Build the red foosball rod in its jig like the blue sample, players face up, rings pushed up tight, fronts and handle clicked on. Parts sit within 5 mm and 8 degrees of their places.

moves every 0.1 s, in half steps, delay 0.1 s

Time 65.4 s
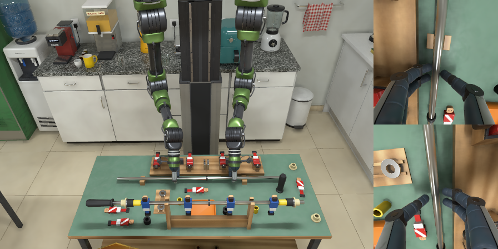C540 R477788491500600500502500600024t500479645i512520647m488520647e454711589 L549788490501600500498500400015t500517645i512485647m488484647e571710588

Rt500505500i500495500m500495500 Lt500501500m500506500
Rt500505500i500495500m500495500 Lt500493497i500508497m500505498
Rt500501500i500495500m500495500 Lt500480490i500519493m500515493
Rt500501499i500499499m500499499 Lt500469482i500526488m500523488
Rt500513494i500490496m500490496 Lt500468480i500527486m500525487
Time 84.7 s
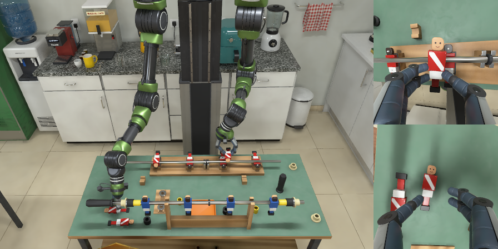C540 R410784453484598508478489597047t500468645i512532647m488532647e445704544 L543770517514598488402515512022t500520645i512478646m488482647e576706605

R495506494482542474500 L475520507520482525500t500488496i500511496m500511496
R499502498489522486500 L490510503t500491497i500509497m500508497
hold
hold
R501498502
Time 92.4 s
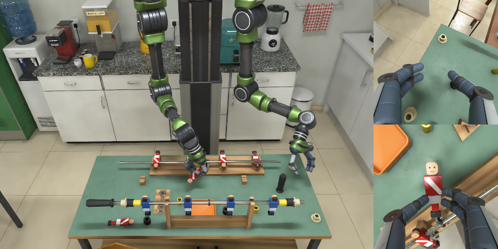C540 R506773488496600508418492557022t500479644i512520646m488516646e459711573 L628763477518583447406498466047t500533645i512469646m488469647e571711572

R637490555499474496500
R636490553499472496500
R638490552498472494500
R637490555498472494500
R637492555498472494500
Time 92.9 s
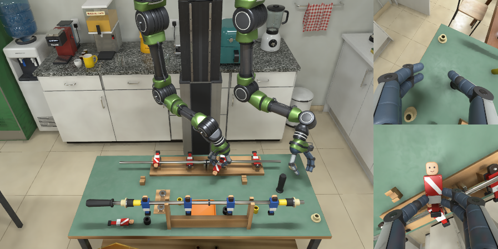C540 R535771499497600507409494540022t500479644i512520646m488516646e465711569 L628763477518583447406498466047t500533645i512469646m488469647e571711572

R637494555496470495500
R636496553495468494500
R636500553493464495500t500512496i500487495
R636504553493458495500
R622508549493462495500
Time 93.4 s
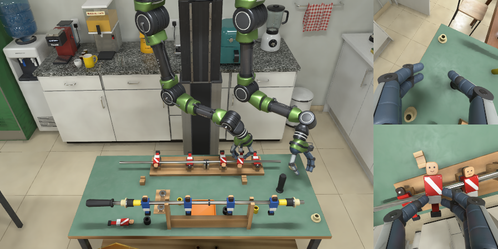C540 R563770510498600503402497519022t500478644i512519646m488516646e477708563 L628763477518583447406498466047t500533645i512469646m488469647e571711572

R599516539
R567516526498488497500
R535512516
hold
hold
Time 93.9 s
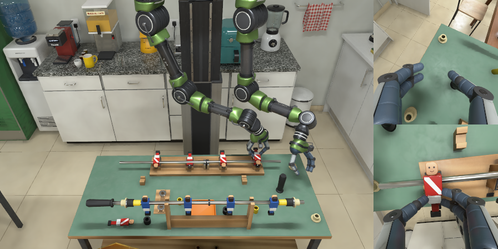C540 R583773517499600500400499502022t500478644i512519646m488516646e491703559 L628763477518583447406498466047t500533645i512469646m488469647e571711572

hold
hold
hold
hold
L497498502
L494496502
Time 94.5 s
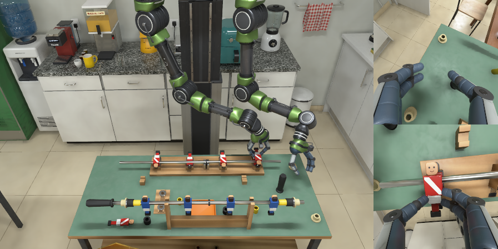C540 R583774518500600500400500502022t500478644i512519646m488516646e491703559 L628763477518583447406498466047t500533645i512469646m488469647e571711572

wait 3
L498498501
hold
hold
R494506502500496503500
R488516501498494507500
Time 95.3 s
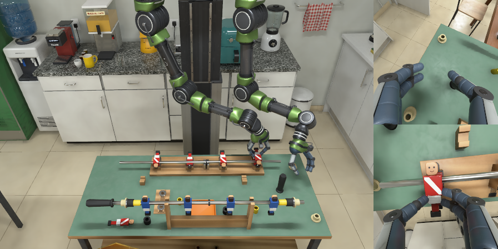C540 R583774518500600500400500502022t500478644i512519646m488516646e491703559 L627763477518583447406498466047t500533645i512469646m488469647e571711572

R488520501
R494518502
R498516501
R498518501
R497514502
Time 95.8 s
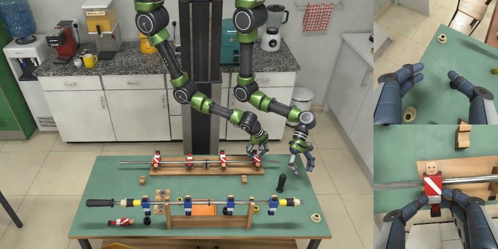C540 R582778517497600499400497499022t500478644i512519646m488516646e492702559 L627763477518583447406498466047t500533645i512469646m488469647e571711572

R497508502
R497500502
R497492502
hold
R498492501
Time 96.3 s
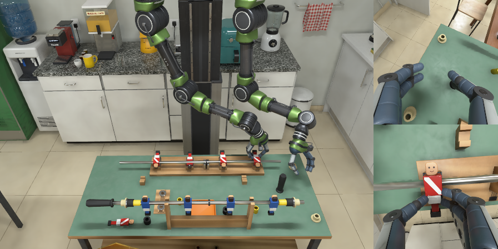C540 R582778518497600499400497499022t500478644i512519646m488515646e492702559 L627763477518583447406498466047t500533645i512469646m488469647e571711572

hold
hold
R497496502
hold
Rt500510498i500490497m500490497
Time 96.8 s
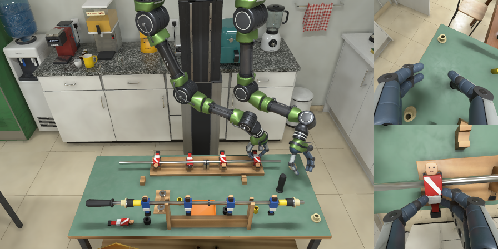C540 R582777518497600499400497499022t500478644i512519646m488515646e492703559 L627763477518583447406498466047t500533645i512469646m488469647e571711572

Rt500504499i500496499m500496499
Rt500499500i500501500m500501500
Rt500498500i500502500m500502500
Rt500497500i500503500m500503500
Rt500497500i500504500m500504500
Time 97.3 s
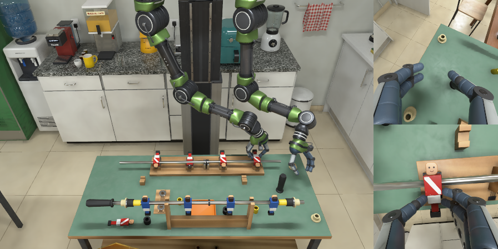C540 R582777517497600499400497500027t500475645i512521646m488517646e492703559 L627763477518583447406498466047t500533645i512469646m488469647e571711572

Rt500491500i500509500m500513500
Rt500493500i500509500m500513500
Rt500496500
hold
R498496501
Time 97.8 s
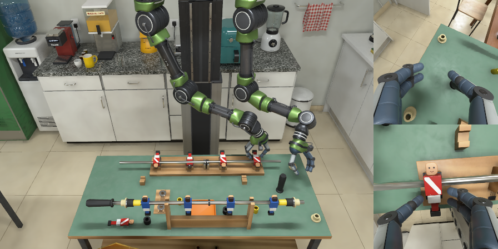C540 R582777517497600499400497499046t500468645i512531646m488530646e492703559 L627763477518583447406498466047t500533645i512469646m488469647e571711572

R496482501
R490464497 L496498501
R462454487 L477498490497498500500
R429452474 L453498476496498498500
R399464462 L421494458492496496500
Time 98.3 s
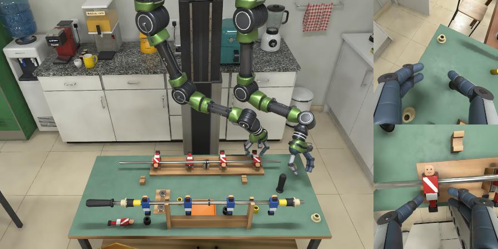C540 R579772516497600499400497499047t500468645i512531646m488531646e490703559 L626763476518582446406498465047t500533645i512469646m488469647e571711572

R384474456 L396490442488494494500
R378486451 L380492434488492494500
R378494451 L372500435488492494500
R378502451 L372512438488492494500
R378506451 L371526443488492494500
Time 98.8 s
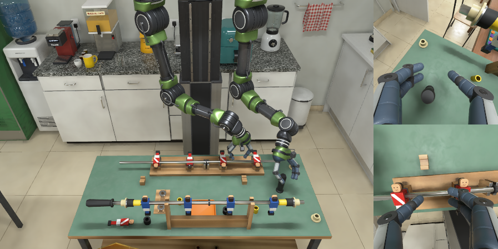C540 R555768506497600499400497499047t500468645i512531646m488531646e475708563 L604762463525578442408500461047t500533645i512469646m488469647e566711577

R378512451 L371542449489492496500
R378516451 L373554455490492497500
R379522453 L378570461490492497500
R384524453 L386578465492492496500
R398524461 L409578472493492498500
